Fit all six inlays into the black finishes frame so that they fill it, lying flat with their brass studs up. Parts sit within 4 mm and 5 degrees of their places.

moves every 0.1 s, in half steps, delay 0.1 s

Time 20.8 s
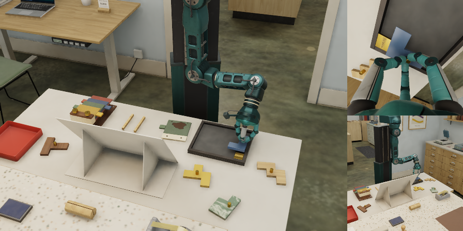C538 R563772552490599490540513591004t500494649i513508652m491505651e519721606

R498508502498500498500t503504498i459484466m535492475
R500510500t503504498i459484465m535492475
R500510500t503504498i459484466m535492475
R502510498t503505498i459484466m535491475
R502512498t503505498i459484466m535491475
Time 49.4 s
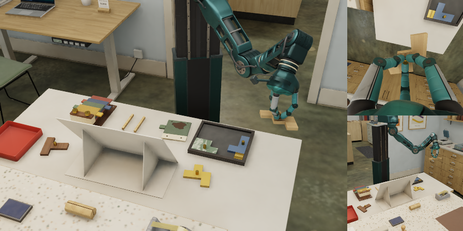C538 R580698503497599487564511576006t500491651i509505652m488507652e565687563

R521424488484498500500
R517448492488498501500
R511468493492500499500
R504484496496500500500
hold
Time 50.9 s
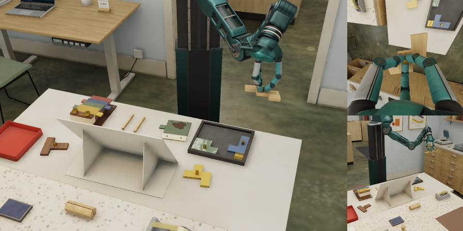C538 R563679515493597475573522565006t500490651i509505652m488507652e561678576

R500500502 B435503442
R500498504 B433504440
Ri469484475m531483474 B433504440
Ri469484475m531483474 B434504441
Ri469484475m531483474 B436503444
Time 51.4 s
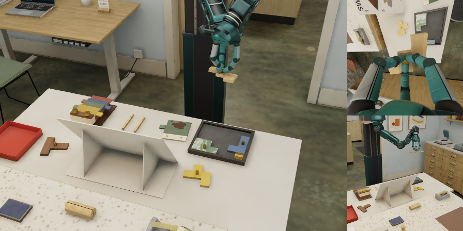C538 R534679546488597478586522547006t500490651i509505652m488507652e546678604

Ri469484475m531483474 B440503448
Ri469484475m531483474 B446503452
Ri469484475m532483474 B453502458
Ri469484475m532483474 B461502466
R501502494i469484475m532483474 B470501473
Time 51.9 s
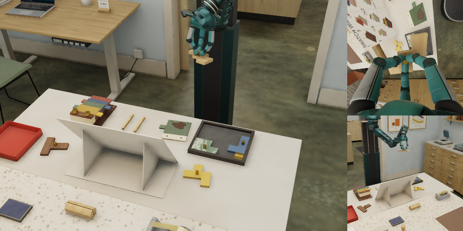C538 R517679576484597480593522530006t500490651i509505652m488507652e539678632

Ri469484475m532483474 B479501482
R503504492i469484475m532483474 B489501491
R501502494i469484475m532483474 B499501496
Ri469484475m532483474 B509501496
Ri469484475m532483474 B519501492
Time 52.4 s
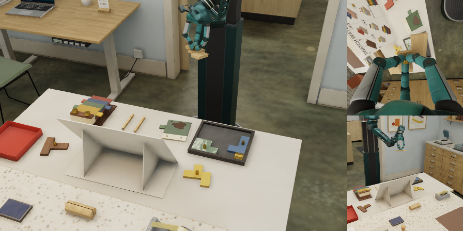C538 R514679583483597481594522526006t500490651i509505652m488507652e538678641

Ri469484475m532483474 B529500487
Ri469484475m532483474 B538500482
Ri469484475m532483474 B546499481
Ri469484475m532483474 B553499480
R496502498i469484475m532483474 B558499479
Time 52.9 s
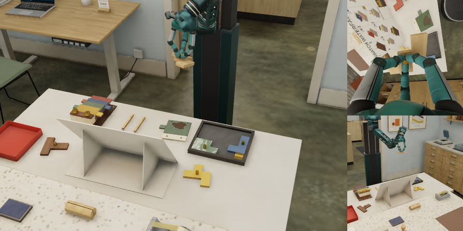C538 R498679568482597482595522522006t500490651i509505652m488507652e527678627

Ri469484475m532483474 B563499478
Rt500521486i469484475m532483473 B566498476
Ri469484475m532483473 B568498476
Ri469484475m532483473 B568498478
Ri469484475m532483474 B567498479
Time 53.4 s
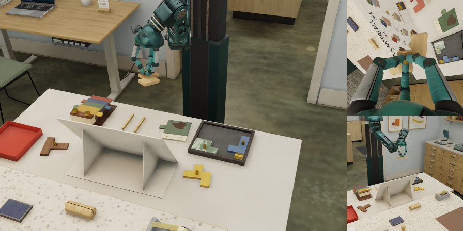C538 R466679541481597483596522515006t500490651i509505652m488507652e500678599

Rt500521487i469484475m532483474 B564498480
Ri469484475m532483473 B560498482
R504498502i469484475m532483473 B554499484
Ri469484475m532483473 B547499487
Ri469484475m532483473 B540499489
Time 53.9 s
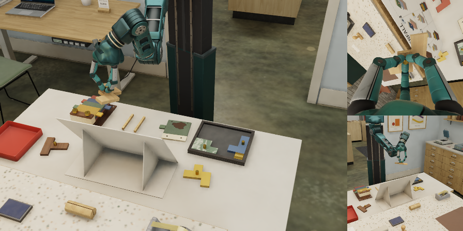C538 R435680519480597485597522508006t500490651i509505652m488507652e473678573

Ri469484475m532483473 B531499491
Ri469484475m532483473 B522499495
Ri469485475m532483473 B512499498
Ri469485475m532483473
Ri469485475m532483473
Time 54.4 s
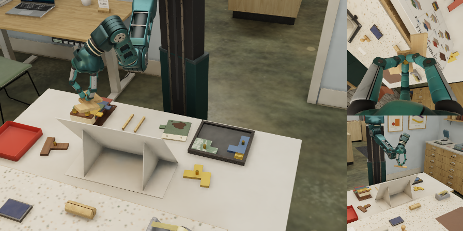C538 R422680510479597486598521505006t500490651i509505652m488507652e460678563

Ri469485475m532483473
Ri469485475m532483473
Ri469485475m532483473
Ri469485475m532483473
R498500500i469485475m532483473
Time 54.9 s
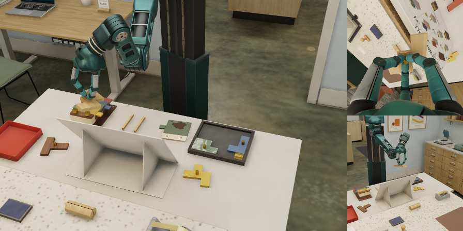C538 R424680511479597485597522505006t500490651i509505652m488507652e460678563

Ri469485475m532483473
Ri469485475m532483473
Ri469485475m532483473
R508502497i469485475m532483473 B500500500
R527508491i469485475m533484473
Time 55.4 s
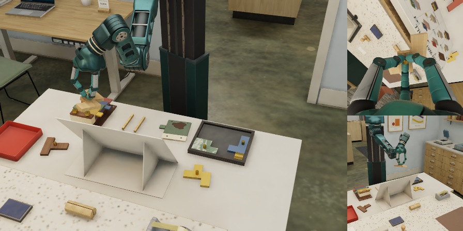C538 R424679511479597485597522505006t500490651i509505652m488507652e460678563

R552514484500498500500i469485475m533484473
R581518477500496502500i469485475m533484473
R600520473500496502500i468485475m533484473
R610524470500496502500i468485475m533484473
R612524468498496500500i468485475m533484473
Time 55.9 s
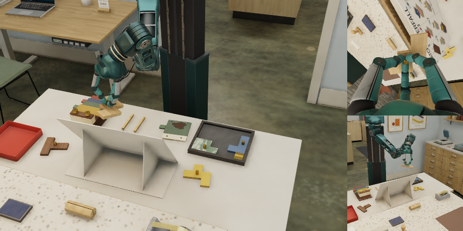C538 R443684505479596485597523508006t500490651i509505652m488507652e471679562

R612526468i468485475m533484473
R610528468496498500500i468485475m533484472
R610530468496498498500i468485475m533484472
R610532470496502496500i468485475m533484473
R608536472495506493500i468485475m533484473
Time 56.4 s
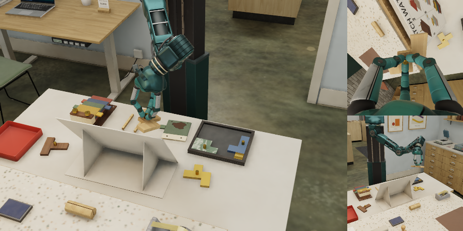C538 R474692496479596482597522509006t500490651i509505652m488507652e488677563

R605544476495510489500i468485475m533484473
R599552481494514485500i468485475m533484473
R592558490494522483500i468485475m533484473
R583564499494530479500i468485475m533484473
R571568510493538477500i468485475m533484472
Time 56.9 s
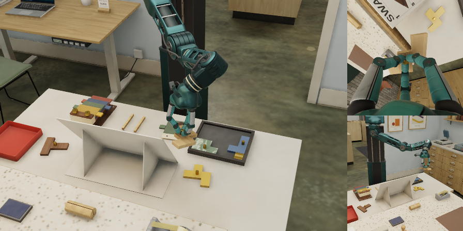C538 R502707491487597480599512493006t500490651i509505652m488507652e501667562

R560574519493544475500i468485475m533484472
R549576526493550475500i468485475m533484472
R543576529493556475500i468485475m533484472
R541574533495558475500i468485475m533484472
R538570534495560475500i468485475m533484472
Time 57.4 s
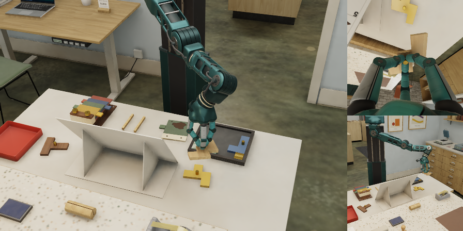C538 R517728498499597476585489449006t500490651i509505652m488507652e506662562

R536566538496564479500i468485475m533484472
R535560544500566482500i468485475m533484472
R535552548504566484500i468485475m533484472
R534548552505566489500i468485475m533484472
R534544554507566491500i468485475m533484472
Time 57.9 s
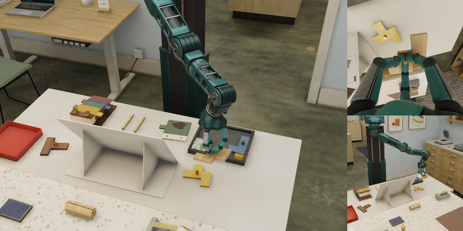C538 R528745509500597476538477410006t500490651i509505652m488507652e506670565

R534542556509566491500i468485475m533484472
R532536558511568491500i468485475m533484472
R530532560511568491500i468485475m533484472
R527530563511566493500i468485475m533484472
R525528565509566493500i468485475m533484472
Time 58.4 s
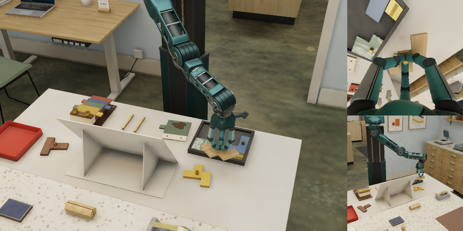C538 R537755526494599486475485404006t500490651i509505652m488507652e505683573

R522526569507566493500i468485475m533484472
R518522572507566493500i468485475m533484472
R516522572507564493500i468485475m533484472
R515528568507558493500i468485475m533484472
R510534553507544493500i468486475m533484472
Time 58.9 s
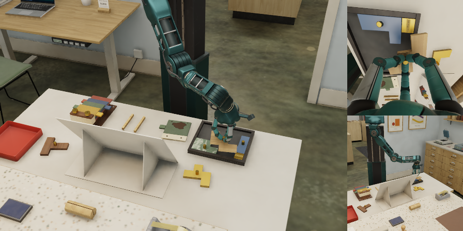C538 R543762545496600497423495436006t500490651i509505652m488507652e499703591

R505540527505522494500i468486475m533484472
R501538508500506498500i468486475m533484472
R500528500i468486475m533484472
R500516500i468486475m533484472
R500506500500500500500i468486475m533484472
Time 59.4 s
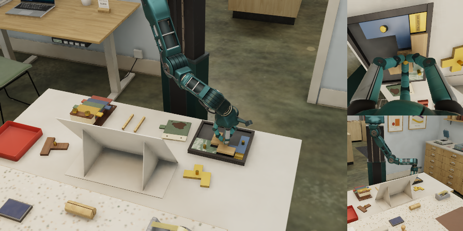C538 R544771551498600500414498448006t500490651i509505652m488507652e495709598

Rt500520488i468486475m533484472
Ri468486475m533484472
Ri468486475m533484472
Ri468486475m533484472
Ri468486475m533484472
Ri468486475m533484472
Ri468486475m533484472
R498502500498500500500i468486475m533484472
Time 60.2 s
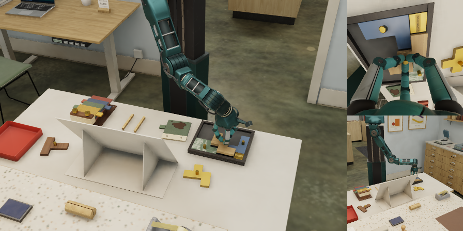C538 R544771551498600500414498448006t500490651i509505652m488507652e495709598

R498504500496500502500i468486475m533484472
R498506500496500502500i468486475m533484472
R500506500496500502500i468486475m533484472
R500506500i468486475m533484472
R500506500i468486475m533484472
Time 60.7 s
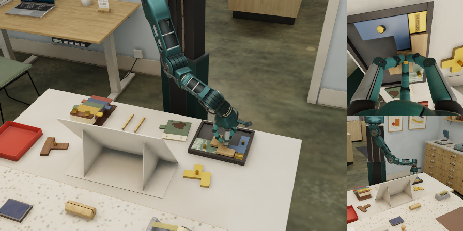C538 R543773551497600496414496448006t500490651i509505652m488507652e495709599

R500506500i468486475m533484472
R500508500i468486475m533484472
R500508500i468486475m533484472
R500508498i468486475m533484472
R500508498i468486475m533484472
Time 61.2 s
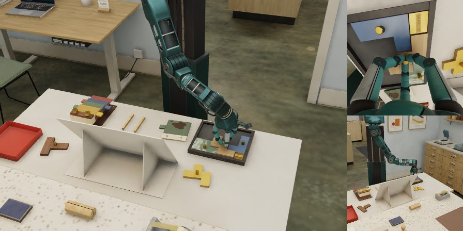C538 R543775550497600496414496448006t500490651i509505652m488507652e495709599

R498506500i468486475m533484472
Ri468486475m533484472
Ri468486475m533484472
R500500500i468486475m533484472
Ri468486475m533484472
Ri468486475m533484472
R500502500t500512494i481492488m521490487
Rt500501499i498499499m502499499
Rt500499500i501500500m499500500
R500504500t500498500i501501500m499501500
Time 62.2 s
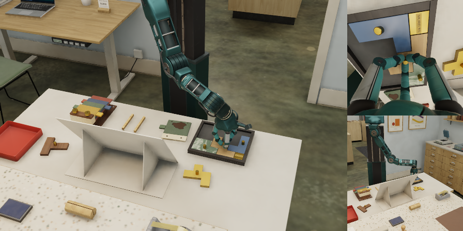C538 R543776550497600496414496448008t500489652i510506652m487507652e495709599

Rt500498500i501501500m499501500
R500500500t500498500i502501500m499501500
R500492500t500491500i508505500m493504500
R500478500t500485501i513507500m488507500
R496458498m490506500
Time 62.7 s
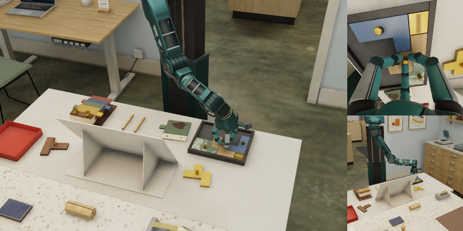C538 R544775550497600496414496448019t500483652i515509652m483510652e495709599

R491438491502506498500m495503500
R479440473502518498500
R458466447504536498500
R440492427504550496500
R434502420502554496500
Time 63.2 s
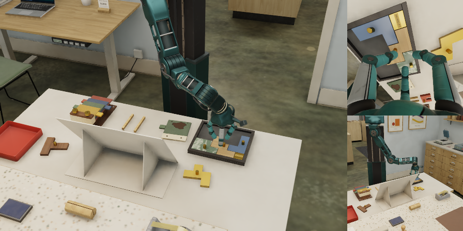C538 R537763542498600499406498466040t500472653i524514653m476514652e493709597

R434504422500554498500
R434506424500554500500
R435506430500550500500
R443506437498546500500
R455512451498536502500
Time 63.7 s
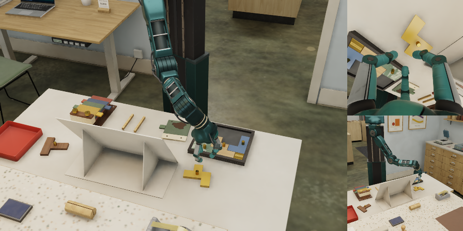C538 R519765522500600501401500515040t500472653i524514653m476514652e485705588

R471520469498522502500
R486524484498512500500
R495520493
R500512500
R500506502
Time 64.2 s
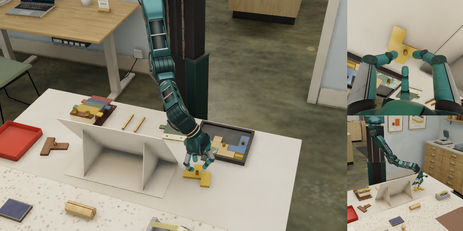C538 R513770515500600500405500531040t500472653i524514653m476514652e483703585

R500502502500500500500
R500500500
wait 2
R500514500500502500500t500506500i495497500m504498500
R502528498500506500500
R502530498t500506500m504498500
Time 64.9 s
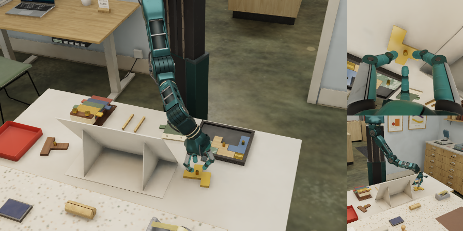C538 R513772515500600500405500532038t500473653i524514653m476514652e483703585

R500526500t500506500i495497500m504498500
R498522500t500505500i495497500m504498500
R500518500t500506500i495497500m504498500
R500510500t500506500i495497500m504498500
Rt500505500i495497500m504498500
